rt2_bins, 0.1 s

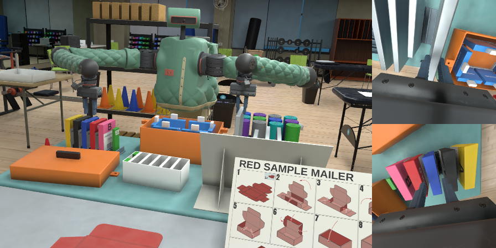R 795 -178 193, 0 0 -100, 2 -100 0, 36. L 655 520 256, 0 0 -100, 8 -100 0, 19. Camera 2077 764 586, -91 -32 -27, -34 94 5

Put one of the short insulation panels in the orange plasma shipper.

0 128 128 128 128 128 128 171 127 118 145 128 128 128 255
